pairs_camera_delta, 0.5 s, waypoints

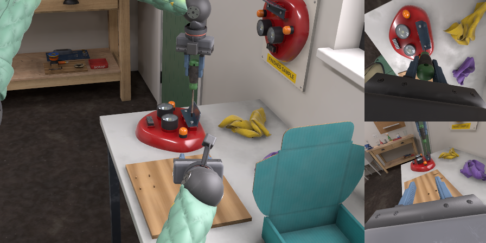R 30 92 1203, -5 -22 97, 100 2 6, 50. L 38 -157 1562, -2 87 49, 97 15 -21, 32. Camera 1608, 4 -88 -47

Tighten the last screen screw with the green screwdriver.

R: position x=+0 y=+0 z=+0 rotation rx=-0.1 ry=+0.0 rz=+0.0 | L: position x=+0 y=+10 z=+2 rotation rx=+1.0 ry=-28.1 rz=-14.7 grip=-32
